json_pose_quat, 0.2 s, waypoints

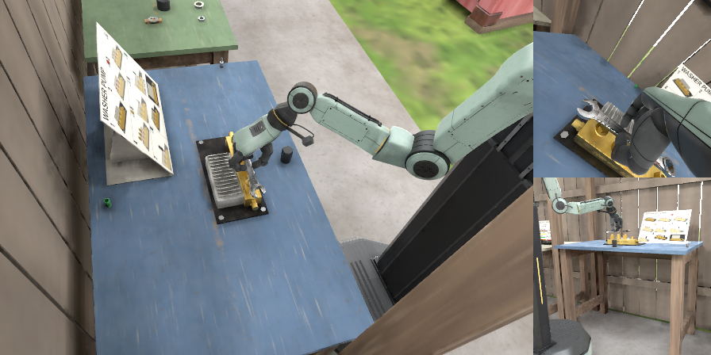R 545 -258 950, 6 0 -100, 100 4 6, 6, tips 22 37 129, 24 70 131, 8 54 76, -13 52 68. Base. Camera 788 372 1817, -26 -54 -80, -95 30 11
{"arm": {"position": [0.545, -0.258, 0.950], "rotation": [0.019, 0.694, 0.720, 0.020], "gripper": 0.006, "thumb": [0.022, 0.037, 0.129], "index": [0.024, 0.070, 0.131], "middle": [0.008, 0.054, 0.076], "ring": [-0.013, 0.052, 0.068]}, "base": [0.000, 0.000, 0.000]}

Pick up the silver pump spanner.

{"arm": {"position": [0.545, -0.257, 0.939], "rotation": [0.019, 0.695, 0.719, 0.022], "gripper": 0.000, "thumb": [0.022, 0.042, 0.126], "index": [0.025, 0.064, 0.128], "middle": [0.008, 0.053, 0.077], "ring": [-0.013, 0.051, 0.068]}}
